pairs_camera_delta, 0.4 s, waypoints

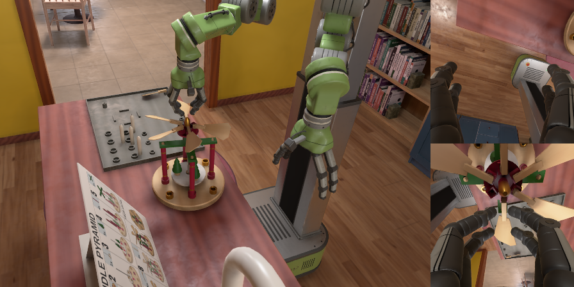R -86 -108 1121, -8 68 73, -98 8 -18, 15, tips 18 -15 146, 18 16 147, -18 21 147, -18 -21 147. L 213 72 908, -5 80 60, -61 -50 61, 126, tips 18 74 147, 18 -74 147, -18 -74 147, -18 74 147. Base. Camera 879, 4 -79 -61

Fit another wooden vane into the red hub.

R: position x=+0 y=+1 z=-1 rotation rx=+0.0 ry=+0.0 rz=+0.1 grip=-15 thumb thumb_x=+1 thumb_y=+8 thumb_z=+1 index index_x=+0 index_y=-11 index_z=-1 middle middle_x=+0 middle_y=-6 middle_z=+0 ring ring_x=+0 ring_y=+8 ring_z=+0 | L: position x=-1 y=+1 z=-1 rotation rx=+0.1 ry=+0.0 rz=+0.0 | base forward=+0 left=+0 turn_left=+0.0
